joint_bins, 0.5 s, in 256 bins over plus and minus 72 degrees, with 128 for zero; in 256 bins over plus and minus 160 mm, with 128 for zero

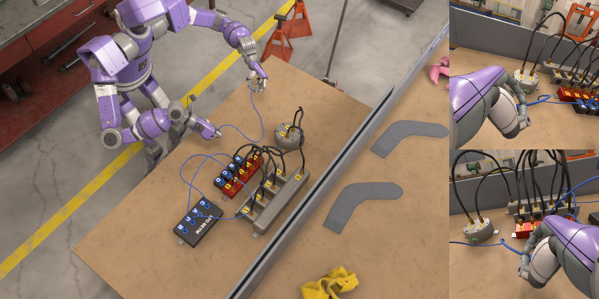R joints 59 35 -44 119 25 -67 88, 531 -29 111, 18 64 -75, 96 -27 0, 0, tips 18 38 106, 19 53 108, 7 44 63, -10 42 56. L joints 36 54 -10 115 61 -50 59, 528 216 136, 20 -71 -67, -96 -27 0, 0, tips 17 -39 105, 20 -54 108, 6 -45 63, -10 -43 56. Torso joints 444. Base. Camera 1277 -829 1639, -37 41 -84, 77 64 -3

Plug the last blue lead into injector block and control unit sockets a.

128 128 128 128 128 128 128 0 128 128 128 128 128 128 128 128 128 128 128 128 130 127 127 128 127 126 129 2 128 128 128 128 128 128 128 128 128 128 128 128 128 128 128 128
